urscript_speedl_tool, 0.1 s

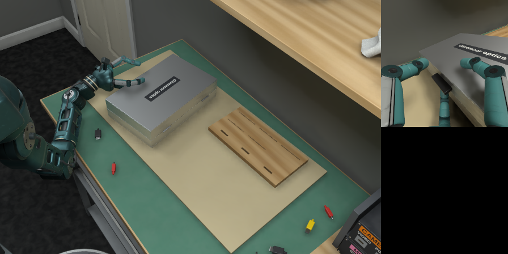R -175 940 1087, 95 14 28, 11 67 -74, 69, tips 0 -42 153, 36 21 153, -38 22 153. Base. Camera 1900, 1 75 67, 100 -1 0

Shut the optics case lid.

speedl(in_tool([0.043, 0.044, 0.040, 0.00, 0.00, 0.00]), a=5)
rq_move(138)
set_thumb([0.000, 0.000, 0.000])
set_index([0.000, 0.000, 0.000])
set_middle([0.000, 0.000, 0.000])
set_base([0.001, 0.000, 0.01])
